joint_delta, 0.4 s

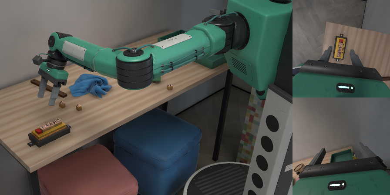R joints 12 -9 8 126 25 -57 161, 635 -205 995, 96 27 -7, 26 -96 -14, 110. L joints 87 111 -94 98 -113 85 96, 277 817 911, -11 38 -92, 96 29 0, 60. Torso joints 585. Base. Camera -898 1063 1648, 74 -41 -53, -47 -88 4

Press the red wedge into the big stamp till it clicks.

L506500509504501517497500 B500500500
